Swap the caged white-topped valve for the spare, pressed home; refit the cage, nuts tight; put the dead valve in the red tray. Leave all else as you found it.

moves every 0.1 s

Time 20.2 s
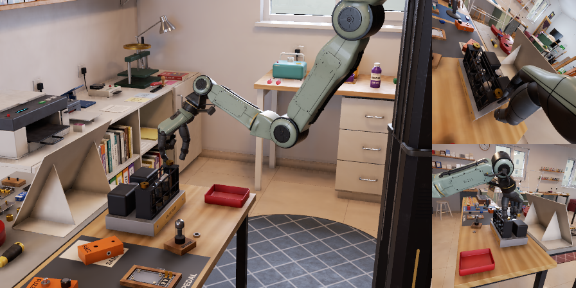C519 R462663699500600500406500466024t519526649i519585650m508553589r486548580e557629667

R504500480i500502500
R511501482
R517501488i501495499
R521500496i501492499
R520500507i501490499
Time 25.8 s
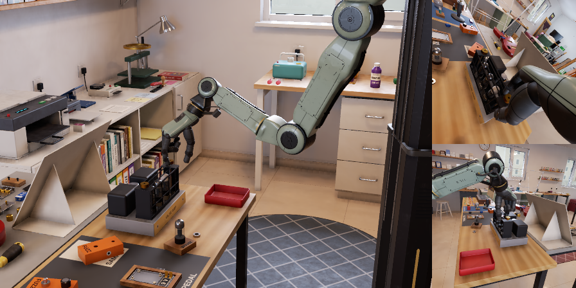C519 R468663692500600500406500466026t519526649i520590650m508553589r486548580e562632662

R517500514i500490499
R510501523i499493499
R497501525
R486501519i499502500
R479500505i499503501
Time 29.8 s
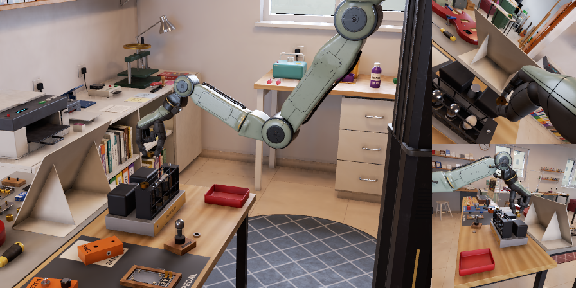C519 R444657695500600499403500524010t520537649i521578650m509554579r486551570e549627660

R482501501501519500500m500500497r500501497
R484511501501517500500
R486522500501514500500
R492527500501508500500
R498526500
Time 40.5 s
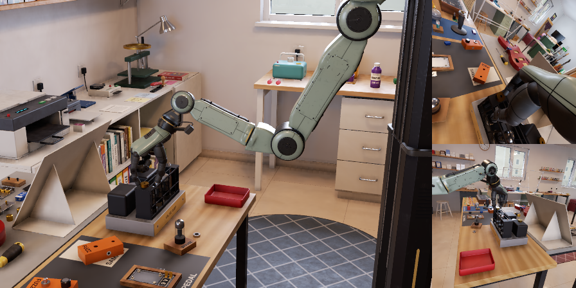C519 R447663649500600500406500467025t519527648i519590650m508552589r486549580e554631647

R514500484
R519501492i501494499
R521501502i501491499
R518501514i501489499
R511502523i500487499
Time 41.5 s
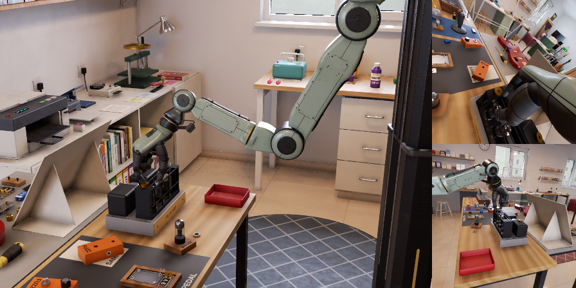C519 R447663652500600500406500466022t519527648i520584650m508552589r486549580e555631649

R498499479
R508500481
R514501485
R519501493i501494499
R522501502i501491499
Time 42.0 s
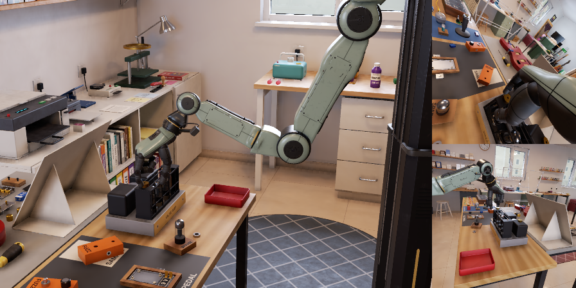C519 R452663645499600500406499466027t519527648i519594651m508552589r486549580e558633646

R519501513i501488498
R512501523i500486498
R498501528i499490498
R486501524i499499500
R479501507i499504501
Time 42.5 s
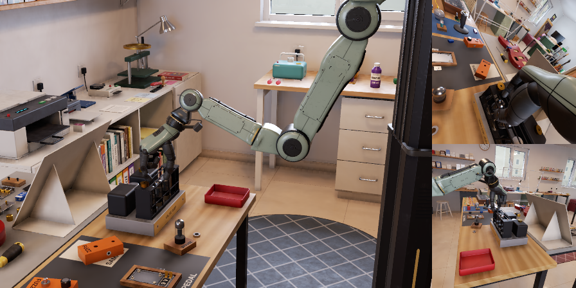C519 R452663656500600500406500466021t519527648i520581649m508552589r486549580e559633649

R479500492
R488499483
R498499480i500502500
R507500481
R514500484
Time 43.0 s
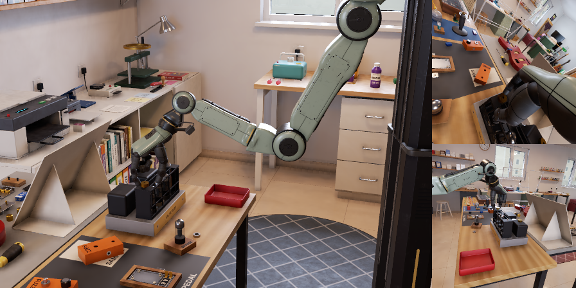C519 R448663648500600500406500467025t519527648i519591650m508552589r486549580e555632647

R520500492i501494499
R522501501i501491499
R519501513i501488499
R511501523i500486499
R498501528i499490499
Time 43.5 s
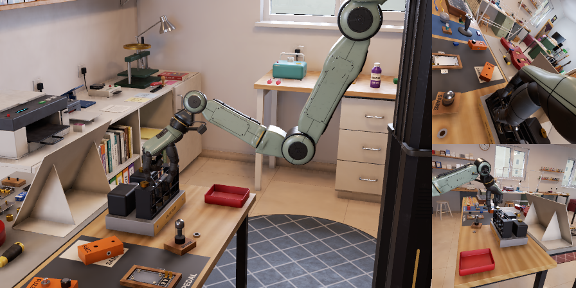C519 R456663649499600500406500465022t519526648i521583650m508552589r486549580e562634647

R486501524i498498500
R479501507i499504500
R479500491
R488499482i499504500
R498499480
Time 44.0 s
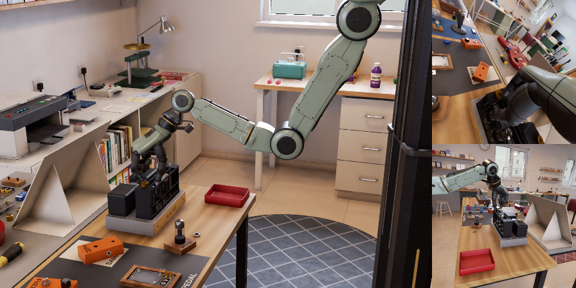C519 R447663651500600500406500467023t519527648i519586650m508552589r486549580e554631648

R507499481
R514500485i500497500
R520501492i501494500
R522501501i501491499
R519501513i501488499
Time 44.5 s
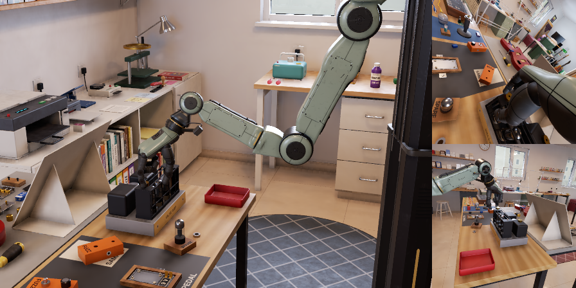C519 R454662645499600500406499466026t519527648i521592651m508552589r486549580e560634645

R512501523i500486498
R498501528i499490499
R485501524i499498500
R479501508i499503500
R479500492i499505500
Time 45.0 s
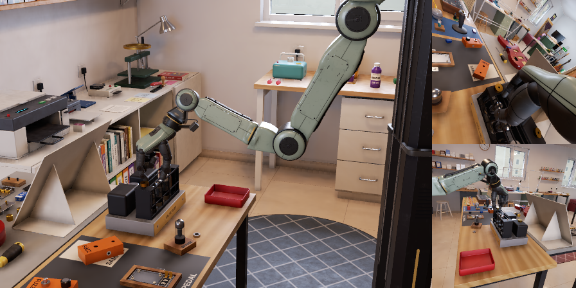C519 R450663655500600500406500466021t519527648i520581650m508552589r486549580e556632649

R487499482
R495499479
R495500484
R492500491i500498500
R493499496
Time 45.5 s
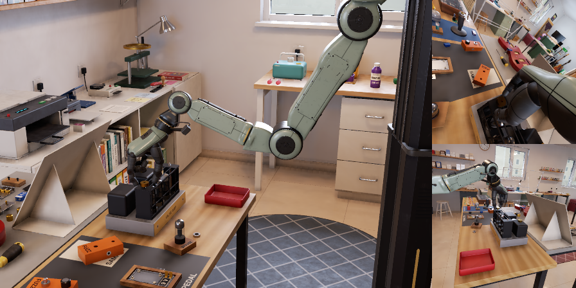C519 R444663647500600500406500467023t519527648i519586650m508552589r486549580e552630647

hold
hold
R501500501
hold
hold
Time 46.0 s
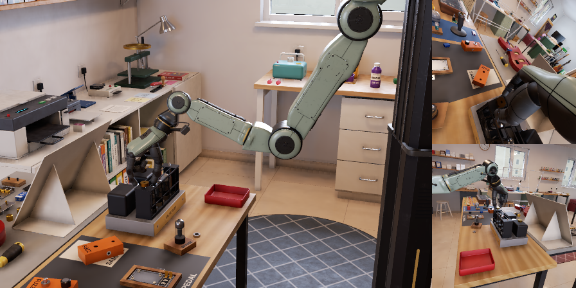C519 R444663647500600500406500466023t519527648i519586650m508552589r486549580e552630647

R506500502
R512500503
R515500497
R516500492
R519501495
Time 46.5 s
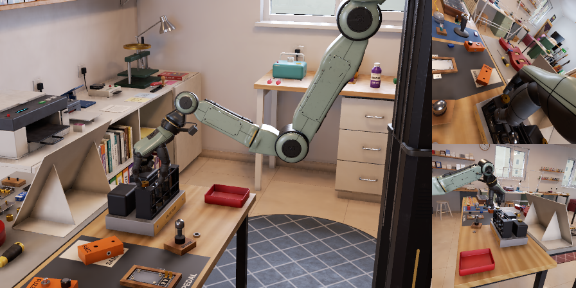C519 R450662645499600500406499467027t519527648i518594650m508552589r486549580e557633646

R521501502i501490499
R518501513i501487499
R511501523i500485498
R497501528i499489498
R485501523i499498500
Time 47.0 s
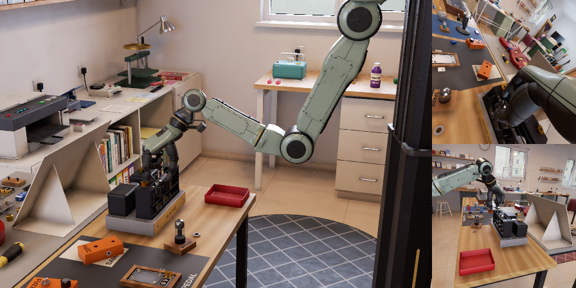C519 R454663654499600500406499466020t519526648i520580649m508552589r486549580e561634648

R478500507i499504501
R478500491i499505501
R487499482
R498499480i500502500
R507500481
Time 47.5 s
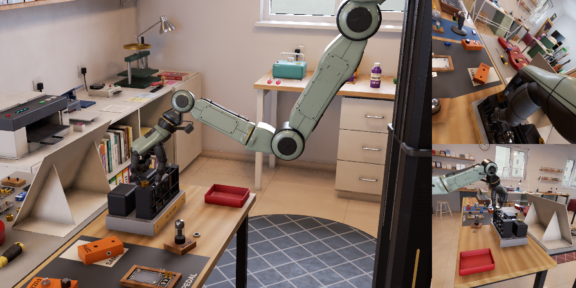C519 R447662648500600500406500467025t519527648i519590650m508552589r486549580e554631647

R514501485
R519501493i501495499
R521501503i500492499
R517500515i500492499
R509500523i499495500
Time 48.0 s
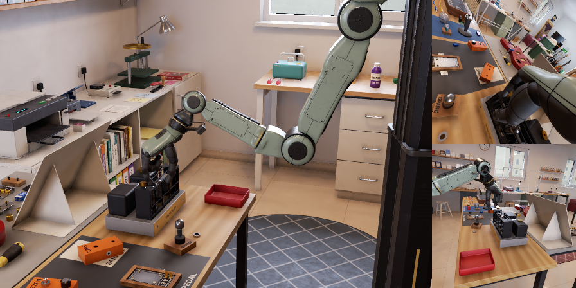C519 R456662649499600500406499466022t519527648i520583649m508552589r486549580e562634646

R497501524
R486501518i499502500
R480500505
R479499493i500502500
R486499484
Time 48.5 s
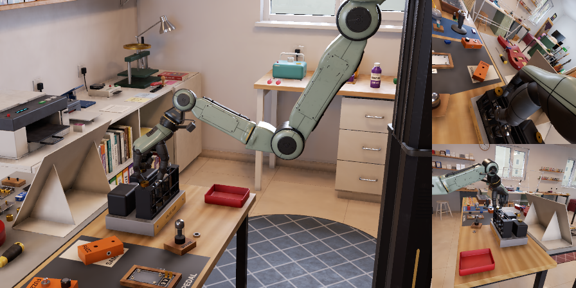C519 R447662652500600500406500466023t519527648i520585650m508552589r486549580e555631649

R494499481
R495501485
R492502491
R493501497
R497501500
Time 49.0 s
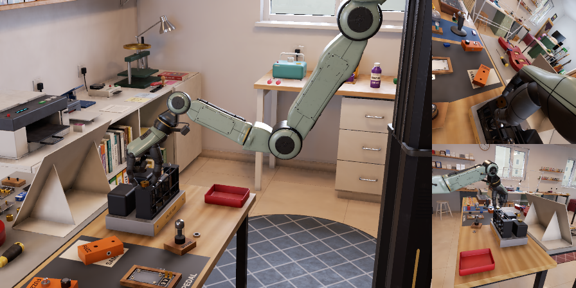C519 R444663647500600500406500466023t519527648i520586650m508552589r486549580e552630647

hold
Rt500501500
Rt500505500i500496500
hold
Rt500504500i500496500
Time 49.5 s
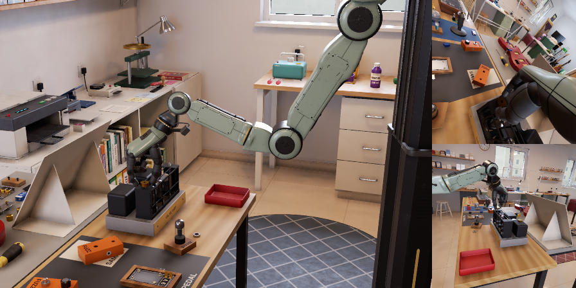C519 R444663647500600500406500466017t520531648i520583650m508552589r486549580e552630647

Rt500504500i500496500
Ri501496500
Rt500503500i501496500
Rt500504500i501496500
Ri500496500
Rt500501500i500499500
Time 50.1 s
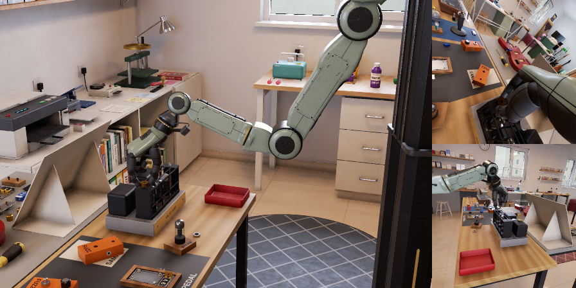C519 R444663647500600500406500466011t520535649i521577650m508552589r486549580e552630647

Rt500504499i500496499m500500499r500500498
Rt501508498i501492498m500499496r500500496
hold
Rt500509498i501491498m500500496r500500496
Rm500500496r500500497
Rm500500496r500500497
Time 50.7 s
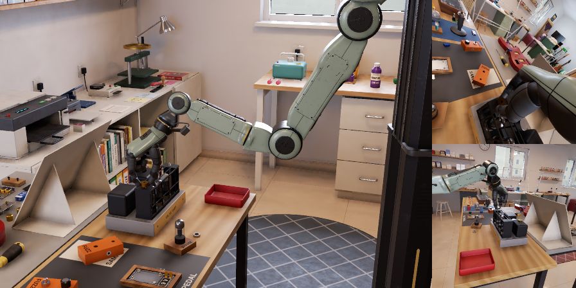C519 R444663647500600500406500466009t519536649i521576650m508552584r486549574e552630647

Rt501509498m500500496r500501497
R500498500
R500491500m500500496r500501497
R498483501500502500500
R493483505500507500500m500501497r500501497
